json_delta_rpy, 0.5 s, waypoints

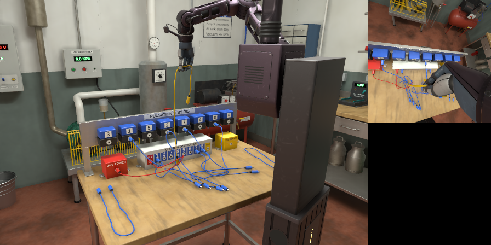R 440 18 1311, -21 39 -89, 52 -73 -44, 0, tips 12 35 105, 18 41 105, 4 38 105, -11 38 102, -22 40 92. Base. Camera -391 826 1414, 68 -68 -28, -71 -71 0

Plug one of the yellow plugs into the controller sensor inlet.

{"arm": {"position": {"x": -20.3, "y": -38.4, "z": 31.8}, "rotation": {"roll": 3.8, "pitch": 2.8, "yaw": 2.4}, "thumb": {"thumb_x": 1.2, "thumb_y": 9.4, "thumb_z": -3.2}, "index": {"index_x": -0.7, "index_y": -4.5, "index_z": -1.5}, "middle": {"middle_x": 0.3, "middle_y": -2.3, "middle_z": -1.2}, "ring": {"ring_x": 0.2, "ring_y": -0.5, "ring_z": -0.4}, "little": {"little_x": -1.1, "little_y": 0.6, "little_z": 0.4}}}
